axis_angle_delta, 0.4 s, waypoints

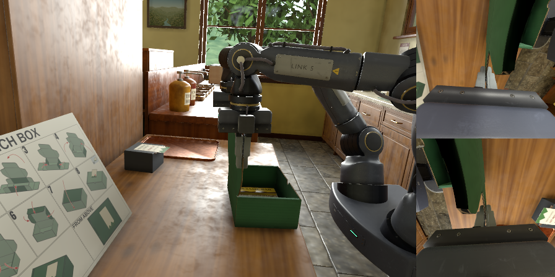R 544 -133 191, -3 0 -100, 100 0 -3, 2. L 543 196 191, -3 0 -100, -100 -1 3, 2. Base. Camera 641 852 419, -3 -97 -26, -100 2 5

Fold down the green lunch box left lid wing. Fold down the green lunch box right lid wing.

right position: -2.4 0.6 0.0; rotation: -0.02 -0.08 -1.00 22.1; gripper: 0.0
left position: -2.3 -0.6 -0.1; rotation: -0.01 -0.11 0.99 22.0; gripper: 0.0
base: 0.0 0.0 0.0
